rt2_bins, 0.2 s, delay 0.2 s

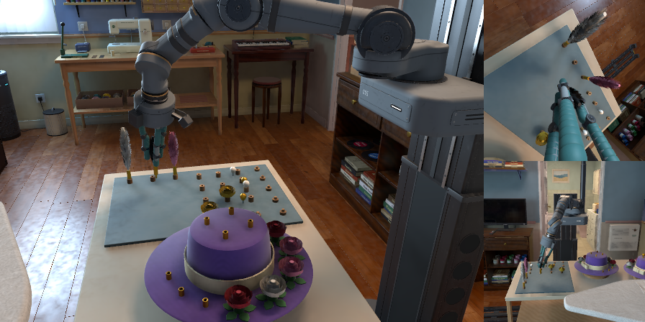R 666 -220 894, 8 -34 -94, 17 -92 35, 26. Camera 652 831 1336, -20 -89 -41, -98 22 0

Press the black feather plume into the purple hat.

0 123 168 140 128 128 129 218
